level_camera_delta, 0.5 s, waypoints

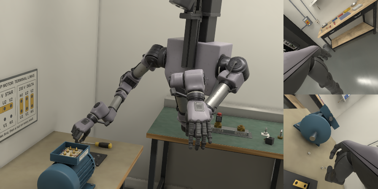R -287 759 1762, -36 93 -7, -43 -23 -87, 11, tips 16 28 108, 22 64 109, 5 44 74, -11 40 66, -27 38 59. L 208 461 1170, 0 100 0, -5 0 100, 96, tips 15 12 123, 26 -105 124, 5 -106 125, -16 -106 122, -40 -102 103. Base. Camera 883, 2 26 97, 100 -7 0

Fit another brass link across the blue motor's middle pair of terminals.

R497581542512504480501t500500500i500500500m500500500r500500499l500500500 L500500500 B500500500
